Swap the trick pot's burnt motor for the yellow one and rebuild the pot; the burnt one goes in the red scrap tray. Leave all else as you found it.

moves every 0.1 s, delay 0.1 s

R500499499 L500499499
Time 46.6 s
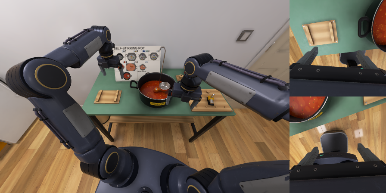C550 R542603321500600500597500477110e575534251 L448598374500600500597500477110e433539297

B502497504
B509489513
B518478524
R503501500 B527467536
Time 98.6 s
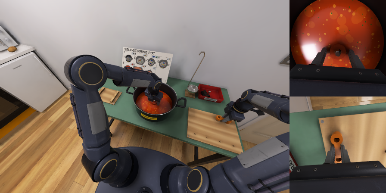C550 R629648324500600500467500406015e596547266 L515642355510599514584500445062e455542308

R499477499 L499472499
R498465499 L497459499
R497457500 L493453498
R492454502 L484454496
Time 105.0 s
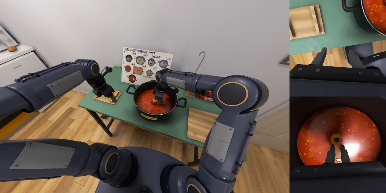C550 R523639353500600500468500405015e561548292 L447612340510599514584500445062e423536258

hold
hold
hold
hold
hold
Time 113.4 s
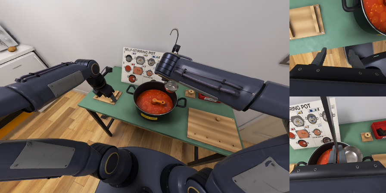C550 R528585361521566572594505467003e569535263 L447612341510599514584500445062e423536259

R488537492
R495533496
R499523498
R501512498
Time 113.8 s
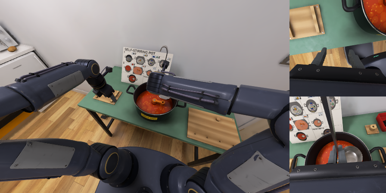C550 R521601358521566572594505468003e564535268 L447612341510599514584500445062e423536258

hold
hold
hold
R500500498
R500502498
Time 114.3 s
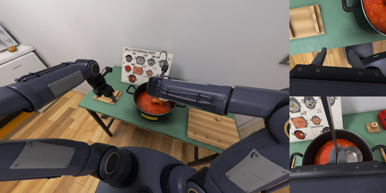C550 R521603358521567572594505468003e564535268 L447612341510599514584500445062e423536259

R500504498
R501504499
R501504499
R501504499
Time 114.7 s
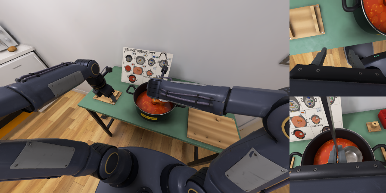C550 R521605358521567572595505468003e564535269 L447612341510599514584500445062e423536259

R501504498
R500504498
R500504499
R500504499
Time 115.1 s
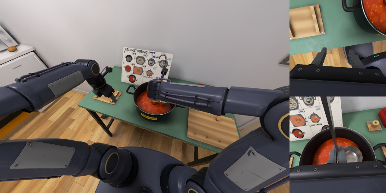C550 R521607358521567572594505468003e563536270 L447612341510599514584500445062e423536259

R501504499
R501504498
R501504498
R500504499
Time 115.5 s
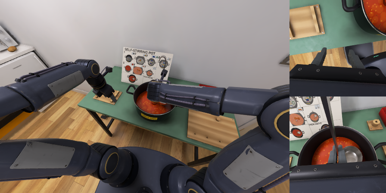C550 R521609357521567572595505468003e563536270 L447612341510599514584500445062e423536259

R500503499
hold
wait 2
R501499499500500501533
hold
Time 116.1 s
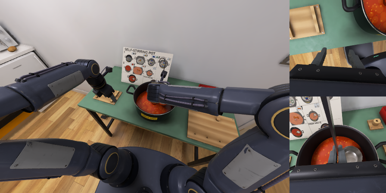C550 R521610358521567572594505468003e563536271 L447612341510599514584500445062e423536259

R500499498500500500500
hold
hold
R501500499
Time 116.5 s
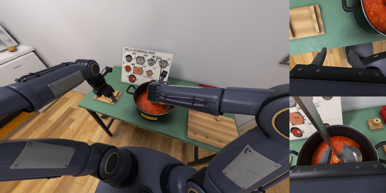C550 R521610357521567572594506468036e563536271 L447612341510599514584500445062e423536259

hold
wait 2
R498497491
R495494482500500500505
R491491472
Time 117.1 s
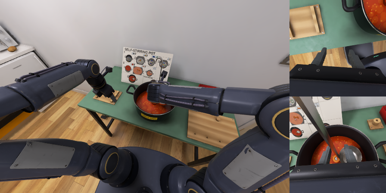C550 R521610356521567571594506468036e563536270 L447613341510599514584500445062e423536258

R489489466500500500517
R488488461
R487485457500500500512
R487484457
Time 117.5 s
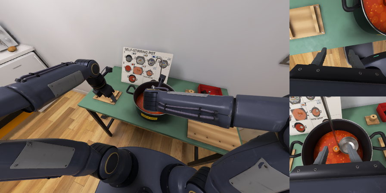C550 R516606343520567572595506468053e564533263 L447612341510599514584499445062e423536259

R487485460500500500505
R490488469
R493492479
R497496489
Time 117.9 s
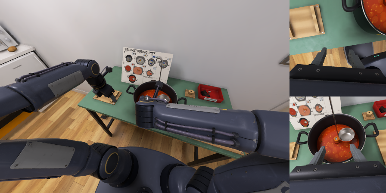C550 R511600326520567572595506468069e565532254 L447612341510598514584500445062e423536259

hold
hold
hold
hold
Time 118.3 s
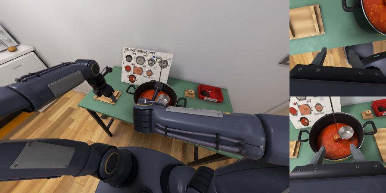C550 R510599324520567572595506468069e565532254 L447612341510598514584500445062e423536259

hold
hold
hold
hold
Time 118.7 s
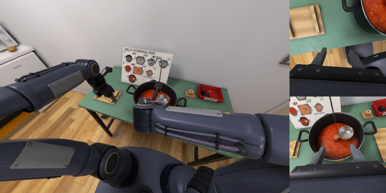C550 R510599324520567572595506468069e565532254 L447612341510598514584500445062e423536259

hold
hold
hold
hold
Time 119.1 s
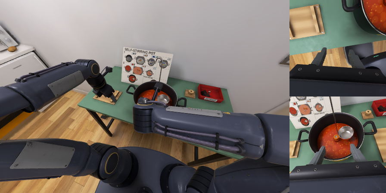C550 R510599324520567572595506468069e565532254 L447612341510598514584500445062e423536259

done
